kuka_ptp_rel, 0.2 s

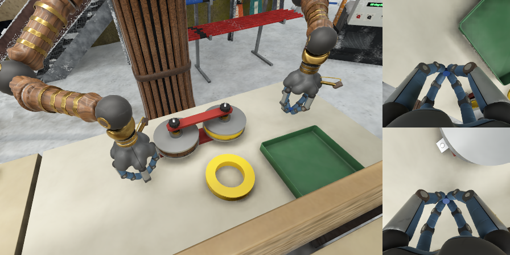R joints 56 61 -94 104 61 -93 35, 639 -258 55, -1 0 -100, 98 21 -1, 14, tips 0 -17 179, 17 0 179, 0 17 179, -17 0 179. L joints 72 71 -101 109 69 -87 -141, 593 393 74, -1 -1 -100, 100 -1 -1, 14, tips 0 17 179, 17 0 179, 0 -17 179, -17 0 179. Torso joints 429. Base. Camera 1025 -192 627, -66 21 -73, 36 93 -6

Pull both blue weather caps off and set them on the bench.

R: PTP_REL {A1 0.30, A2 -2.08, A3 -0.96, A4 -1.62, A5 -2.24, A6 1.28, A7 2.92}
R: GRIP(0.0)
L: PTP_REL {A1 -0.17, A2 -2.20, A3 -2.75, A4 -2.78, A5 -2.82, A6 2.62, A7 -1.43}
L: GRIP(0.2)
SET_torso({t1 1.2})
